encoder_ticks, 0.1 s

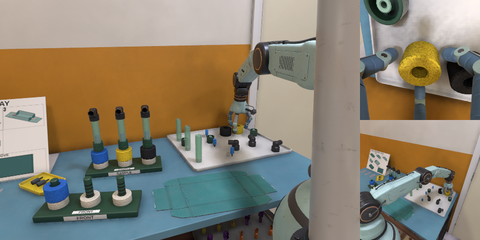R joints 31 74 34 3 57 -92, 626 -385 36, 13 -8 -99, 50 87 -1, 69, tips 0 -42 147, 37 21 147, -37 21 147. Torso joints 307. Base. Camera -154 449 406, 82 -50 -28, -53 -85 -3
2399,2895,2439,2083,2700,999,69,0,-42,147,37,21,147,-37,21,147,307,0,0,2048

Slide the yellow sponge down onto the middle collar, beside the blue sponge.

2399,2895,2440,2083,2700,999,62,0,-37,147,33,19,147,-32,18,147,307,0,0,2048
